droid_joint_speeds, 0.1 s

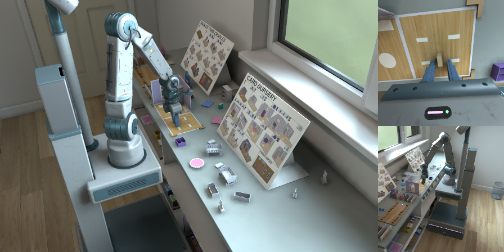R joints -55 12 -29 143 10 23 18, 334 137 737, 6 0 -100, -2 -100 0, 26. Torso joints 341. Base. Camera -110 -1229 1710, 29 77 -57, 92 -38 -5

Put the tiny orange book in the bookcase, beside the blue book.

[0.00, 0.00, 0.00, 0.00, 0.00, 0.00, 0.00, 0.93, 0.000, 0.000, 0.000, 0.00]
